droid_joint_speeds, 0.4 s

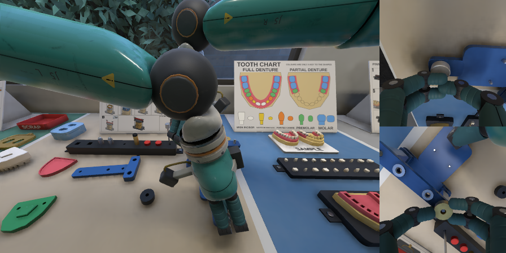R joints 82 28 -70 84 -102 89 114, 466 -7 883, 1 0 -100, -74 68 -1, 16, tips 0 -18 129, 12 16 131, -12 14 130. L joints 80 30 -86 106 -108 58 94, 337 -74 824, -1 -35 -94, 100 -1 -1, 0, tips 0 2 127, 12 -2 128, -12 -2 130. Torso joints 485. Base. Head 0 28. Camera 199 0 1070, 88 0 -47, 0 -100 0

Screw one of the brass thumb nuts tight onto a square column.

[-0.07, -0.03, 0.11, 0.00, -0.09, 0.08, 1.72, 0.99, 0.000, 0.000, 0.000, 0.000, 0.000, 0.000, 0.000, 0.000, 0.000, 0.00, 0.00, 0.00, 0.00, 0.00, 0.00, 0.00, 1.00, 0.000, 0.000, 0.000, 0.000, 0.000, 0.000, 0.000, 0.000, 0.000, 0.000, 0.000, 0.000, 0.000, 0.00, 0.00]
